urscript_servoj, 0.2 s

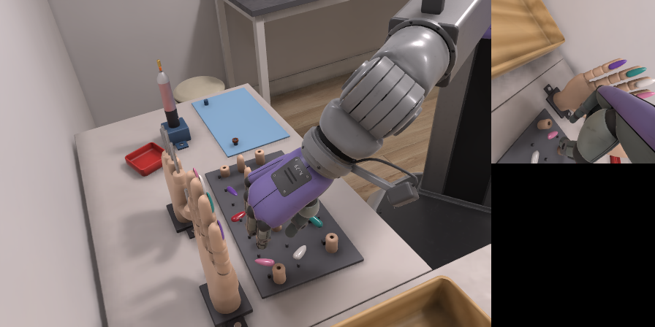R joints 6 86 207 -34 -62 32, 796 -175 883, -18 -25 -95, 83 -56 -1, 11, tips 15 27 122, 15 69 123, 6 36 87, -9 31 78, -18 32 71. Torso joints 630. Base. Camera 1126 35 1312, -64 -47 -61, -52 85 -11
servoj([0.1072, 1.4971, 0.207, -0.6009, -1.0887, 0.5559])
rq_move(225)
set_thumb([0.015, 0.027, 0.122])
set_index([0.015, 0.069, 0.123])
set_middle([0.006, 0.036, 0.087])
set_ring([-0.009, 0.031, 0.078])
set_little([-0.018, 0.032, 0.071])
set_torso([0.630])
set_base([0.000, 0.000, 0.0000])

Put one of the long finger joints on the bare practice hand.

servoj([0.0867, 1.4675, 0.224, -0.6449, -1.0902, 0.6052])
rq_move(226)
set_base([0.000, 0.000, 0.0001])
